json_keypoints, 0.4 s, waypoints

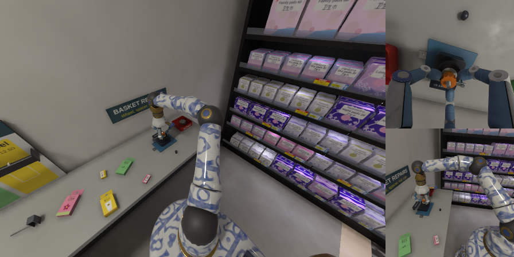R 553 -192 81, 1 -1 -100, 22 98 -1, 36, tips 0 -26 133, 23 13 132, -22 13 133. Base. Camera 0 92 652, 53 -53 -66, -71 -71 0
{"arm": {"points": [551.4, -190.4, 201.3, 546.4, -218.8, 81.6, 558.6, -164.3, 81.1], "thumb": [0.0, -26.0, 132.5], "index": [22.5, 13.1, 132.1], "middle": [-22.2, 13.2, 132.6]}, "base": [0.0, 0.0, 0.000]}

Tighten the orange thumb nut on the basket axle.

{"arm": {"points": [550.0, -190.3, 201.2, 569.6, -213.0, 81.6, 532.6, -170.6, 80.8], "thumb": [0.0, -26.8, 132.4], "index": [22.5, 13.0, 132.0], "middle": [-22.1, 13.6, 132.7]}, "base": [-0.1, -0.2, 0.000]}
